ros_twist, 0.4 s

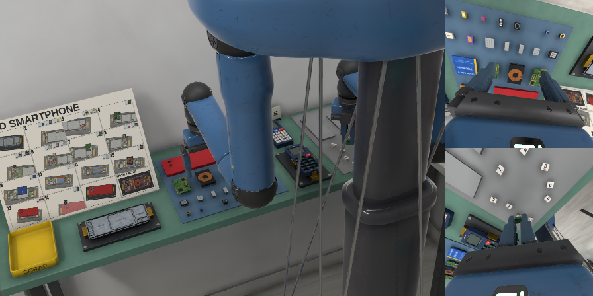R 334 -182 66, 0 -1 -100, -68 -73 1, 13. L 373 239 82, 0 0 -100, 0 100 0, 94. Base. Camera -842 538 1006, 79 -23 -57, -34 -94 -9

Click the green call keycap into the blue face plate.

right_twist: {linear: {x: 0.034, y: 0.263, z: -0.002}, angular: {x: 0.00, y: 0.02, z: 1.26}}
right_gripper: {position: 0.009}
left_twist: {linear: {x: 0.000, y: 0.000, z: 0.000}, angular: {x: 0.00, y: 0.00, z: 0.00}}
left_gripper: {position: 0.094}
cmd_vel: {linear: {x: 0.000, y: 0.000}, angular: {z: 0.000}}
